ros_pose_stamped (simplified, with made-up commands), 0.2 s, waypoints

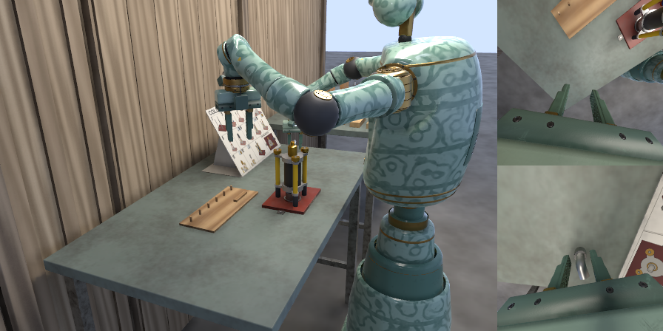R 542 -385 33, 0 0 -100, 93 37 0, 36. L 402 421 332, -1 0 -100, -76 -65 0, 39. Base. Camera -97 1368 654, 42 -83 -36, -90 -44 -4
right_pose: {position: {x: 0.5424, y: -0.3848, z: 0.0327}, orientation: {x: 0.560, y: 0.829, z: -0.002, w: 0.000}}
right_gripper: {position: 0.0362}
left_pose: {position: {x: 0.4017, y: 0.4208, z: 0.3323}, orientation: {x: 0.908, y: -0.419, z: -0.003, w: 0.001}}
left_gripper: {position: 0.0395}
base: {forward: 0.0000, left: 0.0000, turn_left: 0.000}

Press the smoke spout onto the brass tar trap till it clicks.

right_pose: {position: {x: 0.5430, y: -0.3850, z: 0.0320}, orientation: {x: 0.559, y: 0.829, z: -0.001, w: 0.001}}
left_pose: {position: {x: 0.4017, y: 0.4207, z: 0.3324}, orientation: {x: 0.908, y: -0.419, z: -0.003, w: 0.001}}
base: {forward: 0.0002, left: -0.0001, turn_left: 0.000}
